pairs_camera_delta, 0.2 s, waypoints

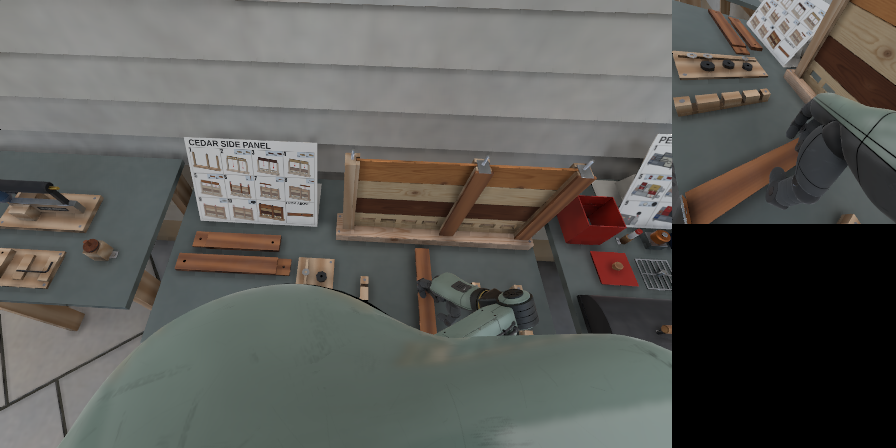R 272 235 927, -15 58 80, -55 -72 41, 34, tips 21 20 133, 21 93 135, 8 52 90, -13 48 79. Base. Head -24 60. Camera 1688, 0 -50 -87

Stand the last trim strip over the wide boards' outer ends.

position x=-3 y=+10 z=-8 rotation rx=-0.5 ry=+6.3 rz=+14.8 grip=+1 thumb thumb_x=+0 thumb_y=+0 thumb_z=+0 index index_x=-1 index_y=+0 index_z=+0 middle middle_x=+0 middle_y=+0 middle_z=+0 ring ring_x=+0 ring_y=+0 ring_z=+0 | base forward=+0 left=+0 turn_left=+0.0
